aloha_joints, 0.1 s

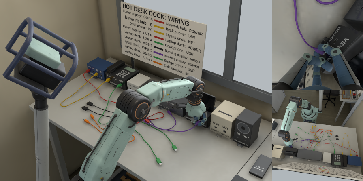R joints 8 26 70 4 60 -8, 628 -79 39, 18 0 -98, 98 -3 18, 19, tips 0 29 102, 12 2 148, -11 2 147. Torso joints 41. Base. Camera -501 -759 1179, 59 56 -58, 65 -76 -7
[0.145, 0.448, 1.223, 0.069, 1.051, -0.139, 0.13, 0.000, 0.029, 0.102, 0.012, 0.002, 0.148, -0.011, 0.002, 0.147, 0.041, 0.000, 0.000, 0.000]

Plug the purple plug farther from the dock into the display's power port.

[0.146, 0.449, 1.216, 0.069, 1.056, -0.140, 0.12, 0.000, 0.028, 0.102, -0.010, 0.000, 0.137, 0.010, 0.001, 0.136, 0.041, 0.000, 0.000, 0.000]
